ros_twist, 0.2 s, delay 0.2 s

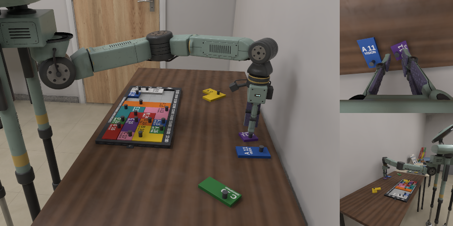R 849 -166 62, -1 0 -100, 36 93 0, 28. Base. Camera 452 -954 517, 14 89 -44, 99 -15 1

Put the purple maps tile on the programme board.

twist: {linear: {x: 0.000, y: 0.000, z: 0.000}, angular: {x: 0.00, y: 0.00, z: 0.00}}
gripper: {position: 0.028}
cmd_vel: {linear: {x: 0.000, y: 0.000}, angular: {z: 0.00}}
